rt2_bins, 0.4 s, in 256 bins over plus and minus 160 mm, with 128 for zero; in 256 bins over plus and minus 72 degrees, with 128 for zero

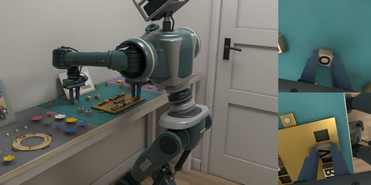R 263 -90 33, 1 0 -100, -100 0 -1, 23. L 515 126 24, 0 1 -100, 22 97 1, 23. Base. Camera -713 1284 609, 54 -78 -31, -82 -57 0

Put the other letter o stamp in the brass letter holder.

0 128 128 125 128 128 128 172 128 128 131 128 128 128 216 128 128 128
